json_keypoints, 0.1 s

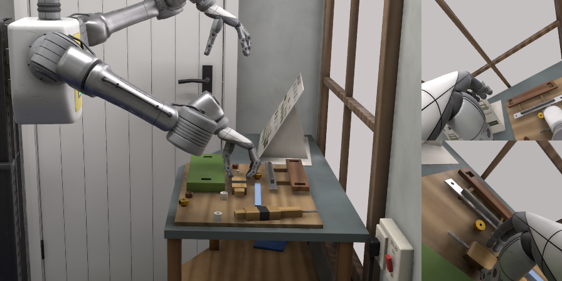R 605 -53 44, -2 -14 -99, 98 -17 0, 38, tips 14 24 134, 25 77 135, 6 78 135, -11 78 131. L 579 64 402, 0 0 -100, -100 0 0, 104, tips 9 10 133, 25 -112 135, 6 -113 135, -11 -113 131. Camera 232 -1849 609, 15 96 -25, 99 -15 1
{"right": {"points": [607.8, -36.5, 162.5, 576.4, -48.3, 43.7, 633.6, -58.4, 43.7], "thumb": [14.2, 23.5, 133.8], "index": [24.7, 77.4, 135.1], "middle": [6.4, 78.1, 134.9], "ring": [-11.2, 78.4, 131.4]}, "left": {"points": [579.2, 64.0, 522.1, 517.1, 64.0, 402.3, 640.8, 64.0, 402.0], "thumb": [8.8, 9.9, 133.1], "index": [24.9, -112.4, 134.9], "middle": [6.5, -112.6, 135.3], "ring": [-11.3, -113.2, 131.3]}}

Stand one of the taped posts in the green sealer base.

{"right": {"points": [607.6, -37.1, 150.9, 576.0, -48.7, 32.1, 633.4, -58.8, 32.1], "thumb": [14.4, 23.2, 133.6], "middle": [6.4, 77.7, 135.3], "ring": [-11.3, 78.3, 131.4]}, "left": {"points": [578.9, 64.1, 522.2, 517.0, 64.1, 402.2, 640.7, 64.1, 402.1]}}
